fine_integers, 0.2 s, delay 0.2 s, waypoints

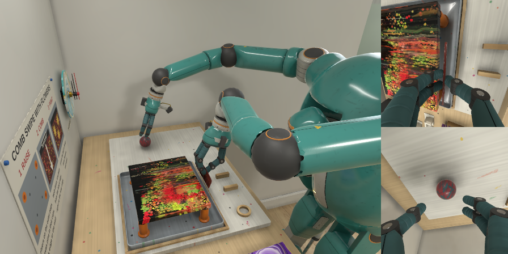R 649 -355 100, 34 -1 -94, 0 100 -1, 66, tips 0 -43 146, 12 41 146, -12 40 147. L 440 -33 116, 30 7 -95, -93 -18 -31, 0, tips 0 7 144, 12 -8 146, -12 -8 146. Base. Camera 558 630 613, -9 -88 -46, -99 10 1
64863,-35532,9969,28,27958,-157,6600,0,-4255,14560,1152,4077,14641,-1152,4033,14655,43965,-3286,11629,-22251,18251,-2798,0,0,719,14445,1152,-799,14615,-1151,-787,14606,0,0,0

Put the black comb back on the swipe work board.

64878,-35541,10051,32,27947,-157,6637,0,-4242,14557,1151,4114,14641,-1152,3971,14656,40095,-4982,11898,-23845,19671,-436,44,0,-1286,13337,1152,965,13746,-1152,947,13757,8,-25,0
